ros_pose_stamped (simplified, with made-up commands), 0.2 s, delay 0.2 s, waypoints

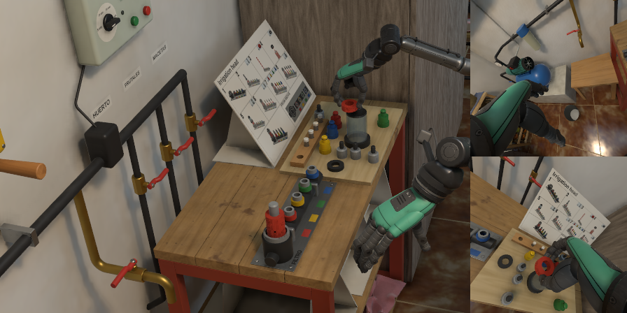R 417 -484 936, 2 0 -100, 87 -49 2, 35, tips 14 22 124, 24 72 125, 6 71 125, -10 42 56, -22 42 51. L 428 305 1075, 0 0 -100, -99 -17 0, 96, tips 15 12 123, 21 -106 124, 4 -106 125, -13 -107 122, -28 -104 102. Base. Camera 594 1346 1970, 7 -84 -54, -99 -1 -11
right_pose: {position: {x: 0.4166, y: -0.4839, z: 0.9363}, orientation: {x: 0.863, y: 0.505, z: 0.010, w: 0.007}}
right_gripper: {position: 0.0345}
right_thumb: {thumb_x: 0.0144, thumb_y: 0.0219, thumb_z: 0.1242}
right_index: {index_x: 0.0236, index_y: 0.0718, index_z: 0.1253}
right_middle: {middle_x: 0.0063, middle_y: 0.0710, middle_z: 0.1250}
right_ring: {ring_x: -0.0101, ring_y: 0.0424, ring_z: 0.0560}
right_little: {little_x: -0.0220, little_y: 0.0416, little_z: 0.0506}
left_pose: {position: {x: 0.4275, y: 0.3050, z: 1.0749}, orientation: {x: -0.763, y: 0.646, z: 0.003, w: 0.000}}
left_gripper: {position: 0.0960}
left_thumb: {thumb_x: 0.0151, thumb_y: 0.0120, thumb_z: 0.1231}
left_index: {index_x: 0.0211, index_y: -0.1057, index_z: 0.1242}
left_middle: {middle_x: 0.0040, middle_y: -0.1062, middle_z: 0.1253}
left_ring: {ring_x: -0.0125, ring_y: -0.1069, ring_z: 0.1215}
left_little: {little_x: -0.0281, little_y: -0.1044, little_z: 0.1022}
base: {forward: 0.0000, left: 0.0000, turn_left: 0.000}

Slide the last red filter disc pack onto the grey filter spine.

right_pose: {position: {x: 0.4487, y: -0.4262, z: 0.9400}, orientation: {x: 0.831, y: 0.557, z: 0.010, w: 0.006}}
right_gripper: {position: 0.0202}
right_thumb: {thumb_x: 0.0161, thumb_y: 0.0356, thumb_z: 0.1214}
right_index: {index_x: 0.0225, index_y: 0.0638, index_z: 0.1236}
right_middle: {middle_x: 0.0062, middle_y: 0.0642, middle_z: 0.1231}
right_ring: {ring_x: -0.0097, ring_y: 0.0411, ring_z: 0.0572}
right_little: {little_x: -0.0212, little_y: 0.0407, little_z: 0.0514}
left_pose: {position: {x: 0.4276, y: 0.3049, z: 1.0750}, orientation: {x: -0.763, y: 0.646, z: 0.003, w: 0.000}}
base: {forward: -0.0001, left: -0.0001, turn_left: 0.001}
